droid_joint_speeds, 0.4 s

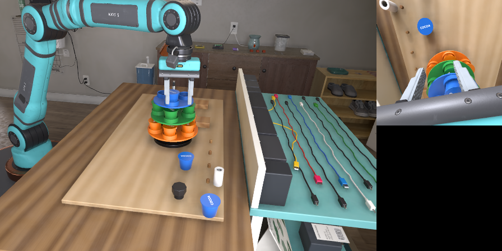R joints 28 23 65 0 91 -121, 792 -391 198, 0 0 -100, -100 -5 0, 54. Camera 820 -1137 492, 0 89 -45, 100 2 4

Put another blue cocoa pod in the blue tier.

[0.07, 0.13, -0.06, 0.00, -0.08, 0.61, 0.47]
